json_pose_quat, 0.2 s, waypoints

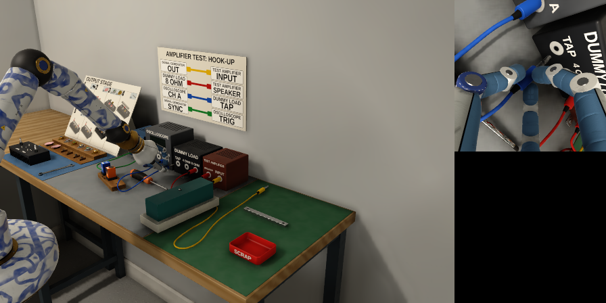R 656 295 52, 68 23 -70, 60 -71 35, 11, tips 0 -14 146, 9 6 144, -13 8 146. Base. Camera 82 -1009 631, 51 79 -35, 84 -55 -1
{"arm": {"position": [0.656, 0.295, 0.052], "rotation": [0.038, 0.841, 0.376, 0.387], "gripper": 0.011, "thumb": [0.000, -0.014, 0.146], "index": [0.009, 0.006, 0.144], "middle": [-0.013, 0.008, 0.146]}, "base": [0.000, 0.000, 0.000]}

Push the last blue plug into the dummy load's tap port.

{"arm": {"position": [0.662, 0.297, 0.054], "rotation": [0.032, 0.838, 0.389, 0.381], "gripper": 0.007, "thumb": [0.000, -0.012, 0.145], "index": [0.009, 0.006, 0.145], "middle": [-0.011, 0.004, 0.145]}}
